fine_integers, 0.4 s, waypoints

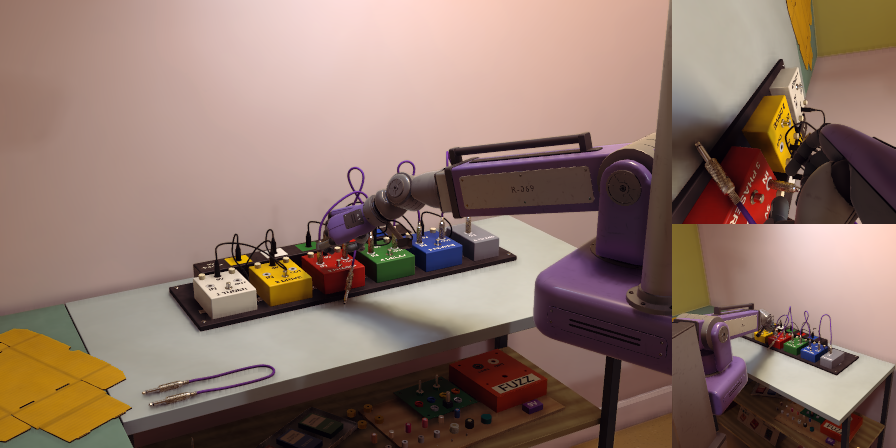R 692 3 100, 54 -40 -74, 59 81 -1, 10, tips 17 28 104, 17 68 105, 6 36 86, -8 31 78, -19 32 70. Base. Camera -451 1340 797, 61 -71 -34, -76 -65 -2
69197,328,10014,7441,23115,-2982,955,1726,2751,10377,1746,6824,10503,593,3589,8590,-844,3101,7824,-1852,3248,7007,0,0,0

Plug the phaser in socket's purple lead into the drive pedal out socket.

66972,-391,7373,6606,23834,992,988,1680,2698,10429,1712,6815,10483,580,3613,8621,-843,3093,7821,-1741,3239,6964,-37,-78,-1
